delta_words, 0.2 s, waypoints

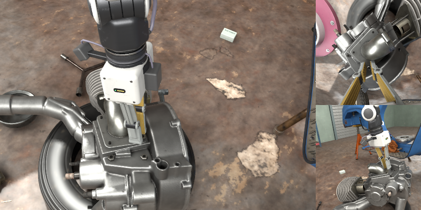R 16 535 341, 15 98 -15, 25 11 96, 15. Camera 871, 8 79 60, 99 -10 0

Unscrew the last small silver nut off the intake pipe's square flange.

R up 1 near 3 tipnear 2 ccw 17 tipleft 4 close 9
